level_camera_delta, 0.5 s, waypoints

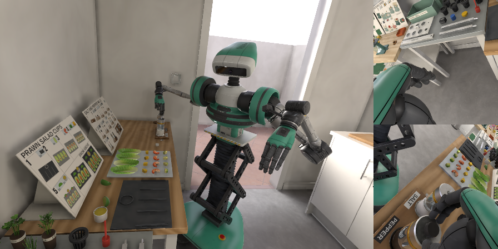R -162 446 1506, 0 100 0, 28 0 -96, 34, tips 15 22 124, 24 71 125, 6 71 125, -10 40 66, -21 39 59. L 331 333 624, 0 100 0, 68 0 73, 96, tips 15 12 123, 21 -106 124, 4 -106 125, -13 -107 122, -28 -104 102. Base. Camera 1397, 3 33 94, 100 -10 0

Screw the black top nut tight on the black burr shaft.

R499499501500500500470t500512500i500490500m500491500l500500499 L500500500 B500500500
